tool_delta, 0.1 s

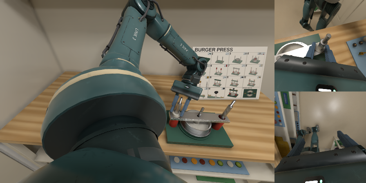R 350 219 -269, 0 100 0, 30 0 -95, 110. L 167 373 322, -38 73 -57, -83 0 55, 31. Base. Head 72 39. Camera 482, 0 64 77, 100 0 0

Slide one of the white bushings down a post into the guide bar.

R500500500 L498500502500500500469
